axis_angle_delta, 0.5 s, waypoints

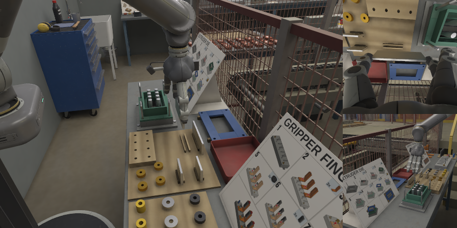R 609 -80 1025, 0 1 -100, 21 98 1, 140, tips 0 -84 177, 30 109 169, 0 80 179, -30 119 162. Base. Camera 340 -745 1427, 29 80 -53, 93 -36 -4

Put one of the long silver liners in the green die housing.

position: 0.0 0.6 1.6; gripper: 12.6; thumb: 0.0 2.3 0.5; index: 0.0 0.4 -0.2; middle: 0.0 -3.7 0.4; ring: 0.0 0.7 -0.7
base: 0.0 0.0 0.0
